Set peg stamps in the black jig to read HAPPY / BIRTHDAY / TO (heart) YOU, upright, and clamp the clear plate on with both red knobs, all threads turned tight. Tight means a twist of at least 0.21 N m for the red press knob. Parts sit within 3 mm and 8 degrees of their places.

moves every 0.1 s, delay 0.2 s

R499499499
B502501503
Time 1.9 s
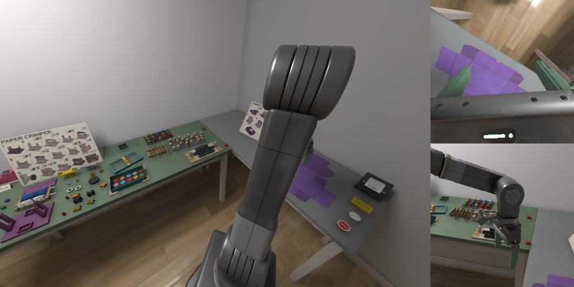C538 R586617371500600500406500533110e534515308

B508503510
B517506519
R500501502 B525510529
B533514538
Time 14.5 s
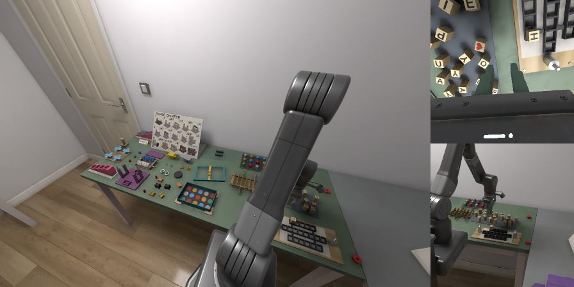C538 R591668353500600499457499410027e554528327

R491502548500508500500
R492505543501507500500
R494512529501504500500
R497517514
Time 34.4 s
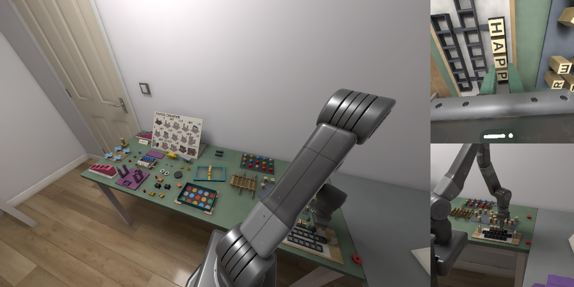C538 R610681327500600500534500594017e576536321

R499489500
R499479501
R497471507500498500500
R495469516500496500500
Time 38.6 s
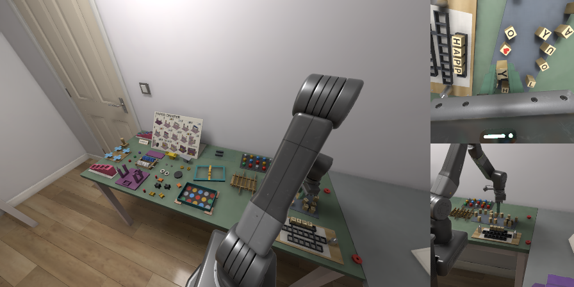C538 R607663351500600501508499600017e560529325

R515502453500514499500
R514506458499512499500
R509512471499508500500
R504517485
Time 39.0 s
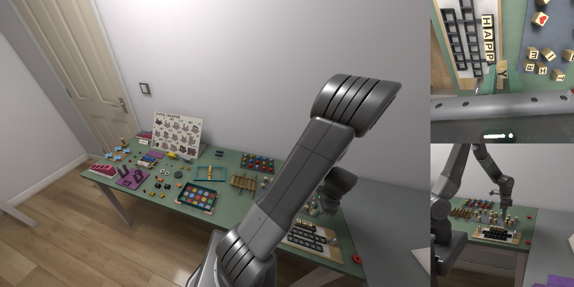C538 R614664330500600501528499596017e565527315

R501514495
R499507499
R499502500
hold
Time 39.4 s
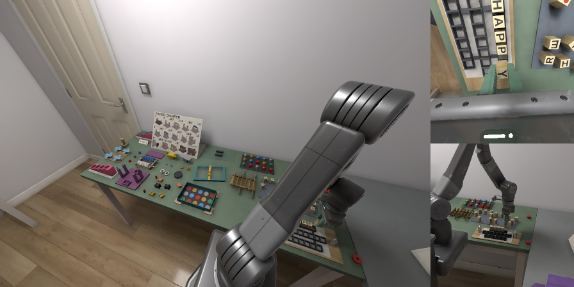C538 R616670324500600500533500594017e571530314

hold
hold
R498507501
R498515501500499500500
R499518501
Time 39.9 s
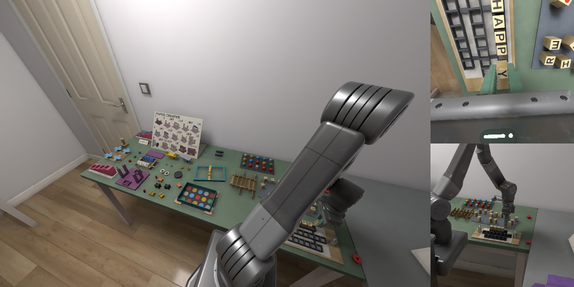C538 R617670324500600500533500594017e572531315

R499516500
R499514500
R499512500500500499510
R499507500
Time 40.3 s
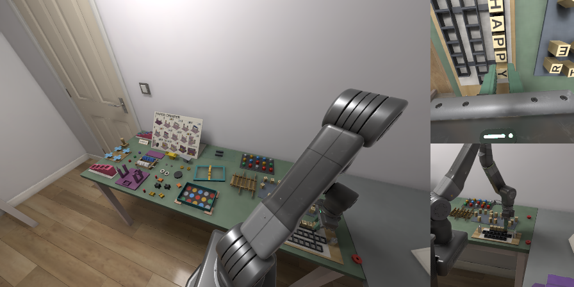C538 R616678324500600500532500595017e577535318

hold
hold
R499498499
R499490499
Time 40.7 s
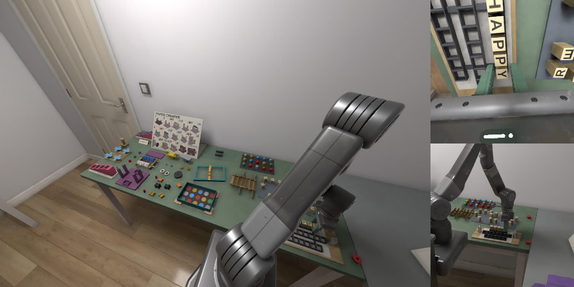C538 R616681325500600500532500595027e579537320

R498481500
R495473504
R490469509500502500500
R479478519500506500500
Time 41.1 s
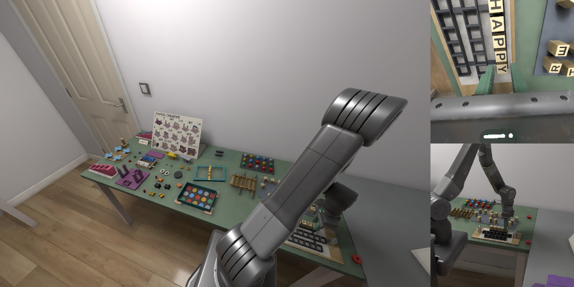C538 R616675325500600500532500595027e576535318

R470490529500509500500
R466497534500511500500
R464499535500512500500
R464499535501512500500
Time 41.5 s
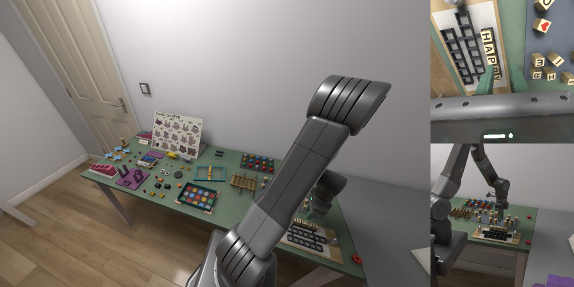C538 R606668335501600500541500591027e565528318

R464499535501512501500
R464500535501512501500
R465501535500511500500
R467503532500511500500
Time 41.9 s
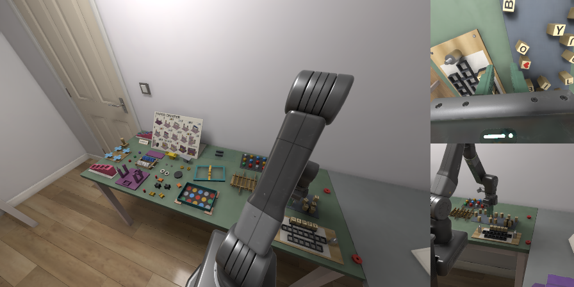C538 R591667350500600500558500582027e555527326

R471507529501510500500
R480513519501506501500
R490516508
R497512502
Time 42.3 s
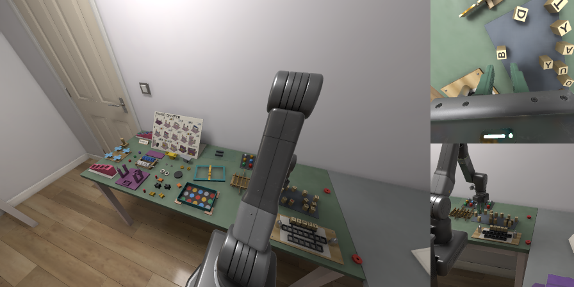C538 R577670364501600500569500572027e546529334

R500506500
R500502499
hold
hold
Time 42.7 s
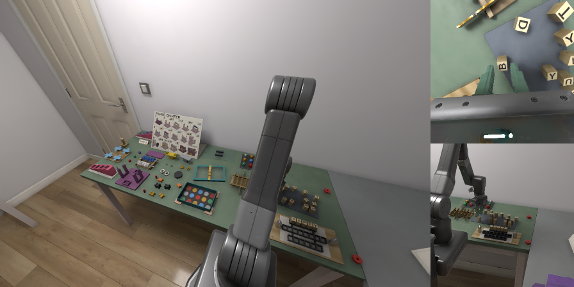C538 R576675365500600500570500572027e546532339

R500502499
R500506499
R500511499
R500514499
R500511500
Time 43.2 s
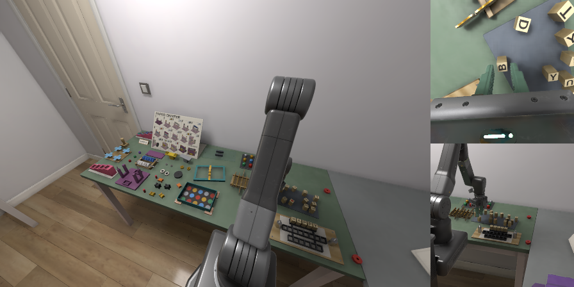C538 R576676365500600500570500572027e547533340

R499506499500500499473
hold
hold
hold
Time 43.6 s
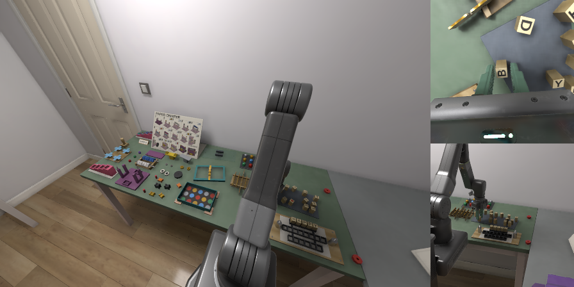C538 R576681365500600500570500572027e548536344

hold
hold
R500498499
R500490499
R500478499
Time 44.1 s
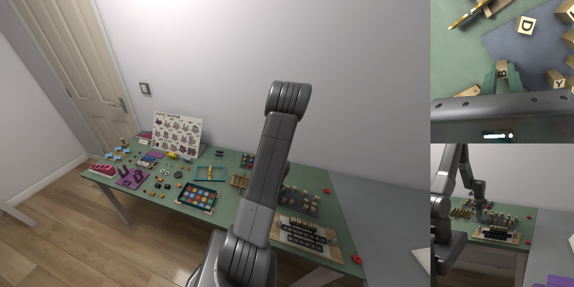C538 R576681365500600500570500572017e548536344

R500465497
R500459494500498500500
R501468487500487500500
R503482480500474500500
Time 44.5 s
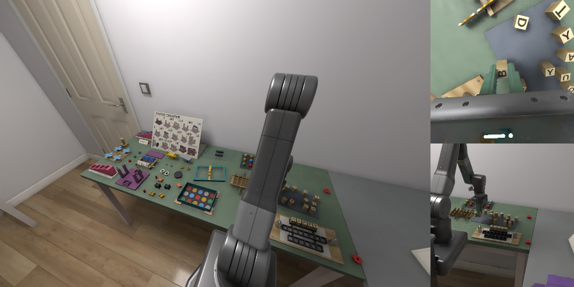C538 R576670364501600500569499572017e545530337

R503492481500464500500
R503497484499459500500
R502500486499457500500
R502500486500456500500
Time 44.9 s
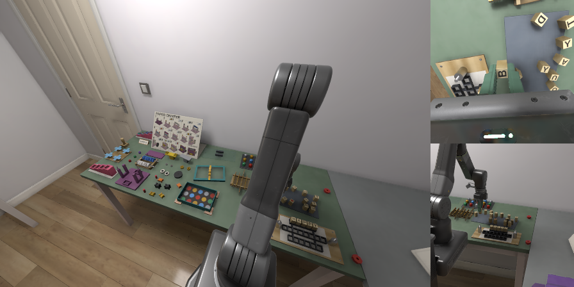C538 R578662357500600501533499594017e543524326

R502499486500456500500
R502499486500456500500
R502500486500456500500
R502500486500456500500
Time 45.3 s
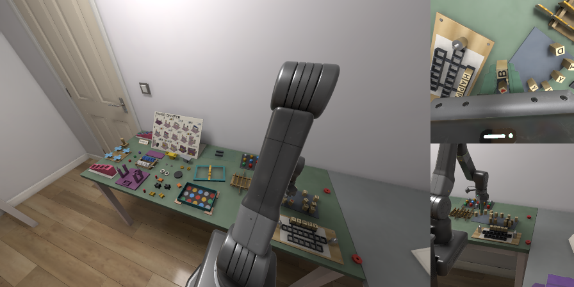C538 R579662351500600500468500595017e544523323

R502500487499456500500
R502499486499456500500
R501499486500456500500
R501500486500456500500
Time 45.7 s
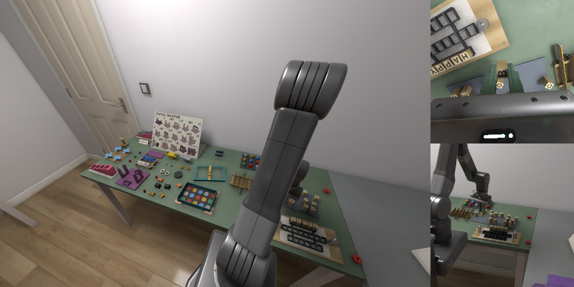C538 R580663345500600500416500554017e545522321

R502500486500455500500
R502499486500455500500
R502499486500456500500
R502500487500456500500
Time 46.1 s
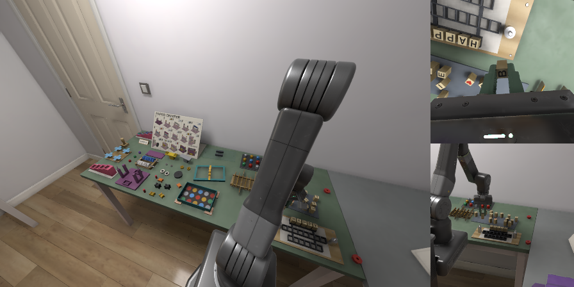C538 R581663339499600500401499490017e546521318

R502500487500456500500
R502500485500456500500
R502501483500457500500
R503505482500462499500
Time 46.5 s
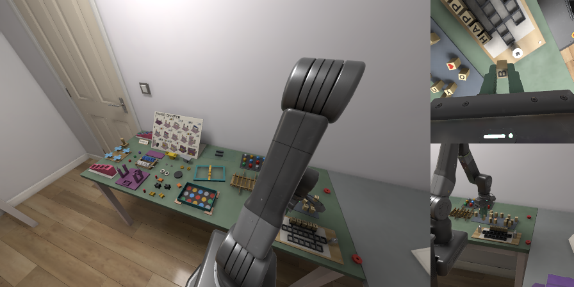C538 R582663333499600500428499430017e547520316

R503512484500476499500
R502517488500491500500
R500514493
R499508497
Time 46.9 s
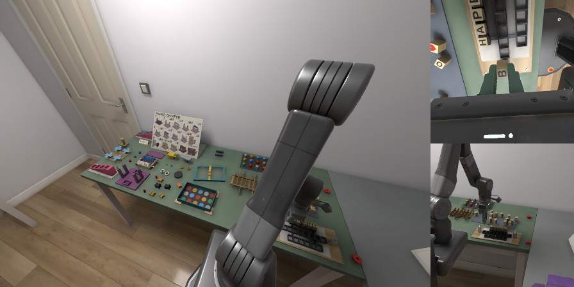C538 R583666326500600500467500406017e550521315

R499503499
hold
hold
R500508501
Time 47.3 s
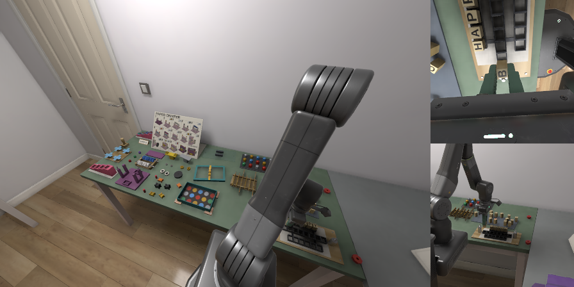C538 R583670325500600499467499406017e554524318

R500516501500499500500
R500519500
R499517500
R499515500
R499512499501500500510
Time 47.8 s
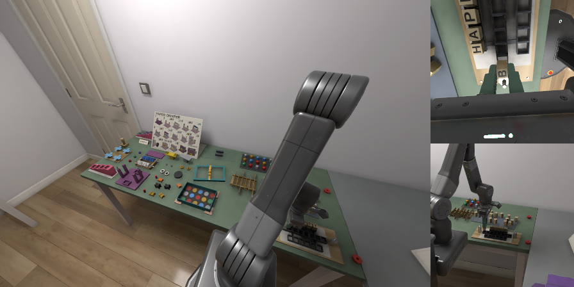C538 R583676325500600499468499405017e559528323

R500509500
R500502500500500500500
hold
hold
